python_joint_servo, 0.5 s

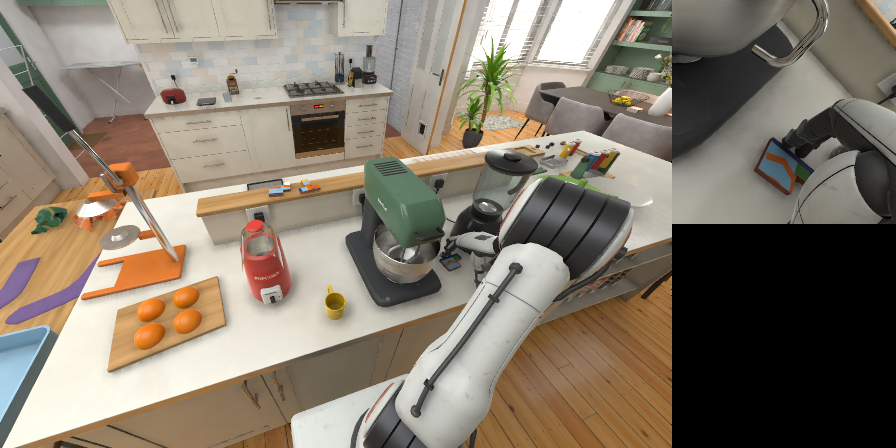R joints 63 31 103 42 47 -124, 438 -471 24, 0 -10 -99, 99 10 -1, 136, tips 21 -16 175, 34 149 177, 9 149 178, -14 57 94, -30 55 85. Torso joints 582. Base. Head -17 41. Camera 21 129 742, 72 -22 -66, -30 -95 0
arm.servo_j([1.095, 0.536, 1.795, 0.735, 0.819, -2.161])
arm.gripper.move(0.136)
arm.move_thumb(0.021, -0.016, 0.175)
arm.move_index(0.034, 0.149, 0.177)
arm.move_middle(0.009, 0.149, 0.178)
arm.move_ring(-0.014, 0.057, 0.094)
arm.move_little(-0.030, 0.055, 0.085)
torso.move(0.582)
base.move(0.000, 0.000, 0.000)
head.move(-0.302, 0.720)

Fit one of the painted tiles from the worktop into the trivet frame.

arm.servo_j([1.212, 0.509, 1.843, 0.690, 0.897, -2.225])
arm.move_index(0.033, 0.149, 0.177)
arm.move_ring(-0.014, 0.057, 0.095)
head.move(-0.303, 0.719)
